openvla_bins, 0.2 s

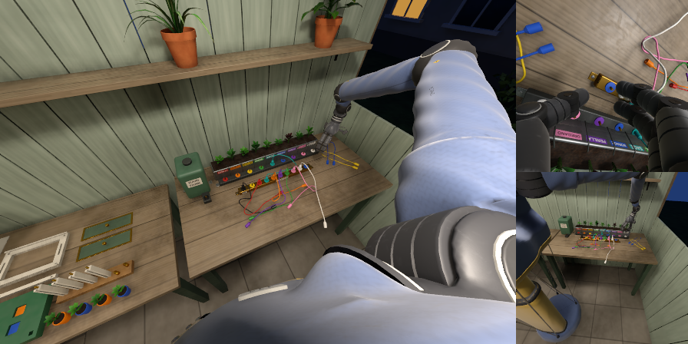R 410 -153 1094, -22 78 58, -60 37 -71, 35, tips 0 -29 176, 15 28 178, -15 28 178. Base. Camera 1736, 0 -66 -75

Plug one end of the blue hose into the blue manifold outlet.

141 128 135 149 79 80 59 128 128 128 128 128 128 128 128 128 128 128 128
